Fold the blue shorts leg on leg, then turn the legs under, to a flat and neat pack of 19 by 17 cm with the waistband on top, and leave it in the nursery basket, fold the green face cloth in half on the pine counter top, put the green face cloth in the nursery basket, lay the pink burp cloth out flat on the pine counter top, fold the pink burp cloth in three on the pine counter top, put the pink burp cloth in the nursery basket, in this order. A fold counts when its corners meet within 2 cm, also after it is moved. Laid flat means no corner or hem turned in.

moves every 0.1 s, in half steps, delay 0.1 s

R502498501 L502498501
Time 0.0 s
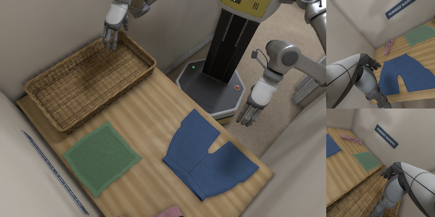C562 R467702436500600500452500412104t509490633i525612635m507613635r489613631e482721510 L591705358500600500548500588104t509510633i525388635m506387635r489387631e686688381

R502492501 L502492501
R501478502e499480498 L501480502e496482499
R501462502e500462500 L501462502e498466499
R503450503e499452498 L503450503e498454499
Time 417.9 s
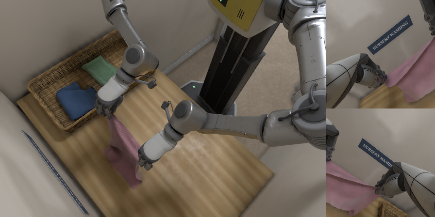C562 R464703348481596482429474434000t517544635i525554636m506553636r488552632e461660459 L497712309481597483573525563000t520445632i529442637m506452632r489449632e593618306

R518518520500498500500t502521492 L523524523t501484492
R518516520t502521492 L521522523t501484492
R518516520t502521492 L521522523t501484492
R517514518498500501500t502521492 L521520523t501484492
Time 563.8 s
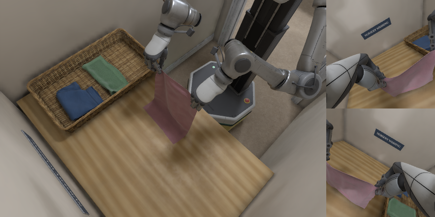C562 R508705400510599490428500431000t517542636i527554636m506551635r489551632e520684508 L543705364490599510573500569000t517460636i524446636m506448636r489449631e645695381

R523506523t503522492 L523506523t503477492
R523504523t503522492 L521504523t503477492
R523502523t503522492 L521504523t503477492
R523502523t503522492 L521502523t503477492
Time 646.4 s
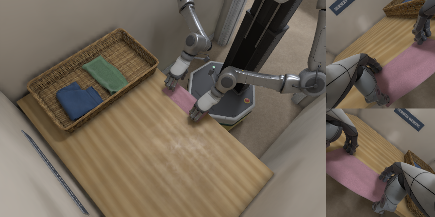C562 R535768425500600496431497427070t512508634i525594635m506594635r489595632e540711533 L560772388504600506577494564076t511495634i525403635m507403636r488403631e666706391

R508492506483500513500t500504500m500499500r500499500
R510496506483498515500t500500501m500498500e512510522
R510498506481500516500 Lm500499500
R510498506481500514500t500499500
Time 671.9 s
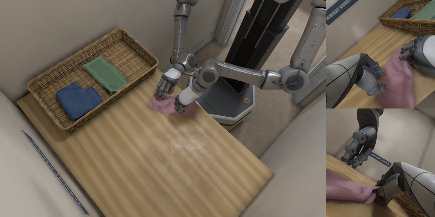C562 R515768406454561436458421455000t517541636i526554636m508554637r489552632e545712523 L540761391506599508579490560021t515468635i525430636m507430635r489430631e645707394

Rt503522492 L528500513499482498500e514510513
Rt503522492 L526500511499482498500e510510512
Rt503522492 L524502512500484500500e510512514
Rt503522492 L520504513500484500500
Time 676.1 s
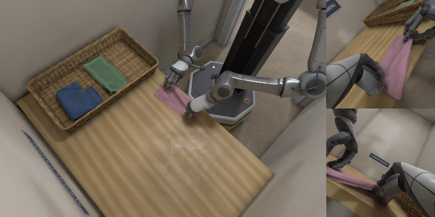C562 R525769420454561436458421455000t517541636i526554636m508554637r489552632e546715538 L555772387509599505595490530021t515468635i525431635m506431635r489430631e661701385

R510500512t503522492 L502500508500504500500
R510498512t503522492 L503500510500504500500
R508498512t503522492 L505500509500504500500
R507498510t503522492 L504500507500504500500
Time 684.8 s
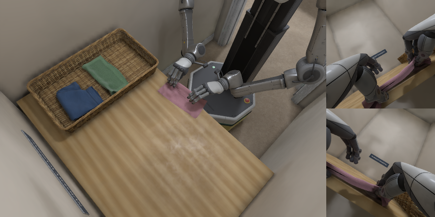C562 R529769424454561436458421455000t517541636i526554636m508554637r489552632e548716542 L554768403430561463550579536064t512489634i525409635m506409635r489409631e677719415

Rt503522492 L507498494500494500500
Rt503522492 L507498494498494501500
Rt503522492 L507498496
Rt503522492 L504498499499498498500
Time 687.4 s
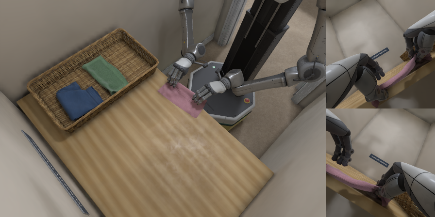C562 R529769424454561436458421455000t517541636i526554636m508554637r489552632e548716542 L558770403432561459548579538036t513485634i525431635m507434635r489435632e680720419

Rt503522492 L504500505i500504500m500505500r500506500
Rt503522492 L505502505i500504500m500505500r500506500
Rt503522492 Li500504500m500505500r500506500
Rt503522492 L503500503i500504500m500505500r500506500
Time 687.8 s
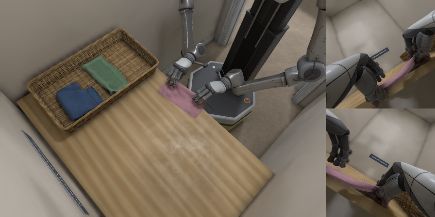C562 R529769424454561436458421455000t517541636i526554636m508554637r489552632e548716542 L558770403432561459548579538031t513485634i525436635m507440635r489442632e680720419

Rt503522492 L503500503i500505500m500505500
Rt503522492 Li500505500m500505500
Rt503522492 Li500505500m500504500
Rt503522492 Li500505500
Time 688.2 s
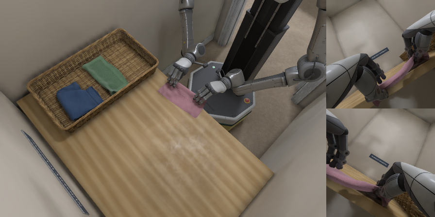C562 R529769424454561436458421455000t517541636i526554636m508554637r489552632e548716542 L559770404432561459548579538025t513485634i525442635m507447636r489448632e680720419

Rt503522492 Li500505499
Rt503522492 Lt501490500i499502499m500501499
Rt503522492 Lt502483499i499503499m500503499
Rt503522492 Lt502491500i500501500m499500500
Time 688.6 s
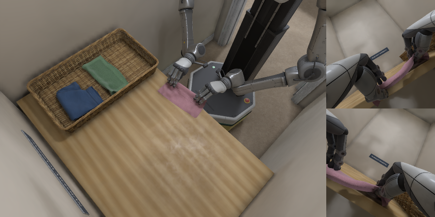C562 R529769424454561436458421455000t517541636i526554636m508554637r489552632e548716542 L559770404432561459548579538018t513483634i525448635m507449635r489448632e680720419

Rt503522492 Lt501494501m500499501
Rt503522492 Lt501494501
Rt503522492 Lt501492500
Rt503522492 Lt502491500
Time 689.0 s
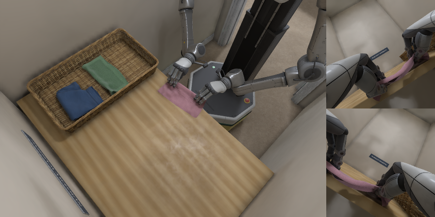C562 R529769424454561436458421455000t517541636i526554636m508554637r489552632e548716542 L559770404432561459548579538005t515470635i525449635m507449636r489448632e680720419

Rt503522492 Lt501492500
Rt503522492 Lt501492500
Rt503522492 Lt502491499
Rt503522492 Lt501492498m499503498
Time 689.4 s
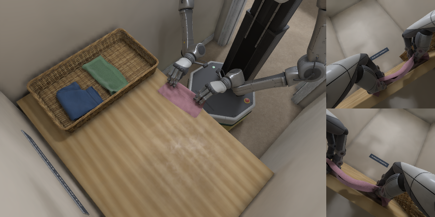C562 R529769424454561436458421455000t517541636i526554636m508554637r489552632e548716542 L559770404432561459548579538000t516464635i525447635m507447637r489448632e680720419

Rt503522492 Lt502486496i498506498m499506497
Rt503522492 Lt502480493i497510496m499508496
Rt503522492 Lt503478492i497511495
Rt503522492 Lt502478493
Rt503522492 Lt502478493
Rt503522492 Lt502479492
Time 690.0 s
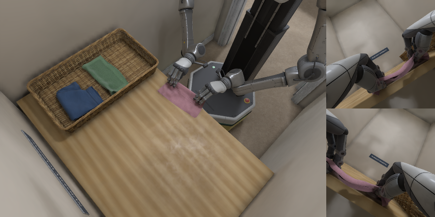C562 R529769424454561436458421455000t517541636i526554636m508554637r489552632e548716542 L559770404432561459548579538000t516462635i525447635m506446637r489448632e680720419

Rt503522492 Lt502479492
Rt503522492 Lt502479492
Rt503522492 Lt502479493
Rt503522492 Lt502479493
Rt503522492 Lt502479493
R500496500t503522492 L500496500499500498500t502479492
R498492499503500497500t503522492 L496488495503500495500t502479492
R495486497507500494500t503522492 L493482490505500495500t502479493
R495482497508500492500t503522492 L490478488507502494500t502479493i497510496
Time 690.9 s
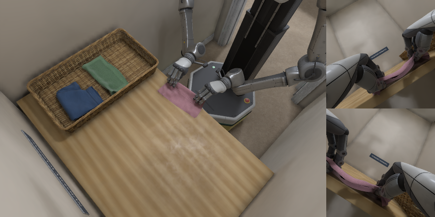C562 R529768424455563437457423454000t517541636i526554636m508554637r489552632e547716542 L558769403434563460550577539000t516462635i525447635m506446637r489448632e681720419

R493480496508500492500t503522492 L490474486508502492500t502479493
R492480494508500492500t503522492 L490472486509502489500t502479493
R492476492510502491500t503522492 L487470485509502489500t502478493
R492474492511502489500t503522492 L487468483509500489500t502478492
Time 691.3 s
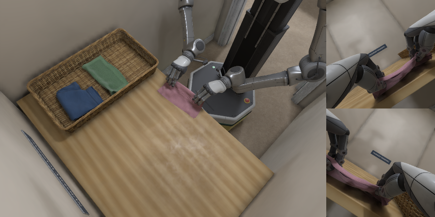C562 R527764422459570441452429449000t517541636i526554636m508554637r489552632e546716545 L556765400438570465556571543000t516462635i525447635m506446637r489448632e683719419

R490474493511500489500t503522492 L487468483511500489500t502478492
R487472491511500489500t503522492 L487468485511502489500t502479492
R489470489513500488500t503522492 L485464483511502489500t502479493
R490470488513500488500t503522492 L484464481513502486500t502479493
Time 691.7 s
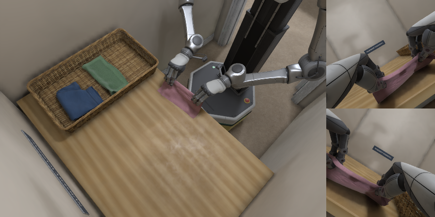C562 R525760421466578448446438443000t517541636i526554636m508554637r489552632e546715546 L553758396444578472562562548000t516462635i525447635m506446637r489448632e683720421

R489470489513500488500t503522492 L484468481513502486500t502479493
R487470489513500488500t503522492 L485470483512502484500t502478492
R487470489515500487500t503522492 L485470483512500484500t502478492
R489470489515500487500t503522492e460474476 L485468483512500484500t502479493
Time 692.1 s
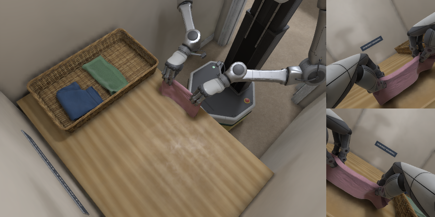C562 R523754418474586456441450437000t517541636i526554636m508554637r489552632e542713543 L550752392452586481569550552000t516462635i525447635m506446637r489448632e679718413

R489468489515500487500t503522492 L485468483512502484500t502479493
R487468489515500487500t503522492 L486466485512502484500t502479493
R489466489515498487500t503522492 L486464485513502486500t502479492
R489464491516498489500t503522492 L486462487513500486500t502479492
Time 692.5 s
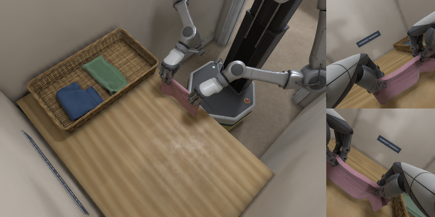C562 R520748416482593466437463432000t517541636i526554636m508554637r489552632e534708539 L547746389462592490574537556000t516462635i525447635m506446637r489448632e674712400

R489462491514500490500t503522492 L487460489513500486500t502479493
R489458491514502490500t503522492 L489458489511500487500t502479493
R489454491514500490500t503522492e464460468 L489456491511500487500t502479493
R490454493512500490500t503522492e463458471 L489454491511500487500t502478493
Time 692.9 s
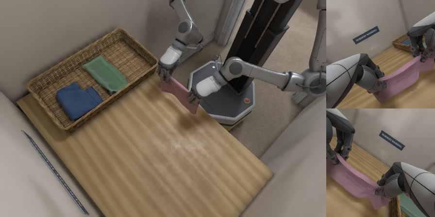C562 R518741414490597476435476428000t517541635i526554636m508554637r489552632e527702533 L544738386471596498578525558000t516462635i525447635m506446637r489448632e667705390

R492456494512500490500t503522492 L490454493509500489500t502478493
R494456493510500491500t503522492 L492454494507502490500t502479493
R494456493510500493500t503522492 L493456496507502490500t502479492
R495462495509500493500t503522492 L495462495506500492500t502479492e471468471
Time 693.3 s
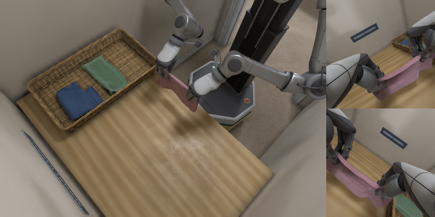C562 R516732412496599484434486427000t517541635i526554636m508554637r489552632e521694527 L542729385479598505580514559000t516462635i525447635m506446637r489448632e661698382

R495468497507500494500t503522492 L495468497505500495500t502479492
R498482501t503522492 L498482501503500495500t502479493
Rt503522492 Lt502479493
Rt503522492 Lt502479493
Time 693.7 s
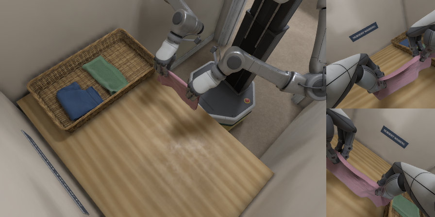C562 R516727411499599489433491426000t517542635i526554636m508554637r489552632e518690524 L542724384483598509580509559000t516462635i525447635m506446637r489448632e657693378

Rt503522492 Lt502479493
R501498502t503522492 Lt502479493
Rt503522492 Lt502479493
Rt503522492e526526495 Lt502479493
Rt503522492e557558490 L501498502t502479493
R502498501t503522492e579572484 Lt502479493
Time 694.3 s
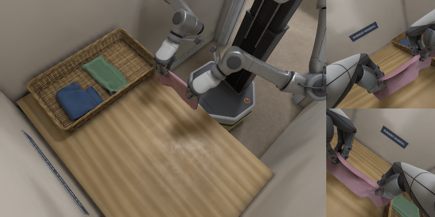C562 R515727411499599489433491426000t517542635i526554636m508554637r489552632e520692524 L542724384483598509580509559000t516462635i525447635m506446637r489448632e657693378

Rt503522492e587570478 Lt502479493
Rt503522492e592562472 Lt502479493
Rt503522492e595554468 Lt502479493
R501500504t503522492e594542464 Lt502479493
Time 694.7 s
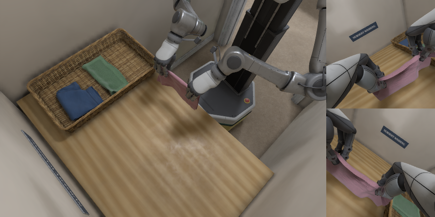C562 R516726411500599488433491426000t517542635i526554636m508554637r489552632e538706520 L542724384483598509580509559000t516462635i525447635m506446637r489448632e657693378

Rt503522492e565526472 Lt502479493
Rt503522492 Lt502479493
Rt503522492 Lt502479493
Rt503522492 Lt502479493
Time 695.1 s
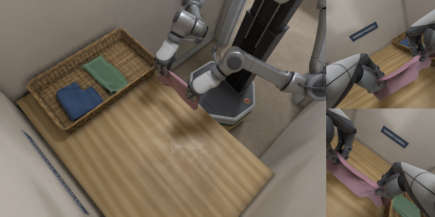C562 R516727411500599489433491426000t517542635i526554636m508554637r489552632e551713515 L542724384483598509580509559000t516462635i525447635m506446637r489448632e657693378

Rt503522492 Lt502479493
Rt503522492 Lt502479493
Rt503522492 Lt502479493 B500500499
Rt503522492 Lt502479493 B505503490
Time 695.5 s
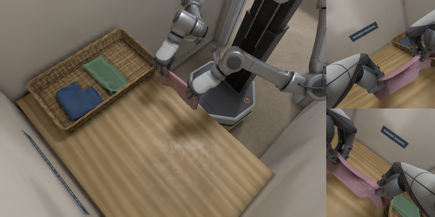C562 R516727411499599489433491426000t517542635i526554636m508554637r489552632e551713515 L542724384483598509580509559000t516462635i525447635m506446637r489448632e657693378

Rt503522492 Lt502479493 B514508473
Rt503522492 Lt502479493 B523513455
Rt503522492 Lt502479493 B529516444
Rt503522492 Lt502479493 B531517440
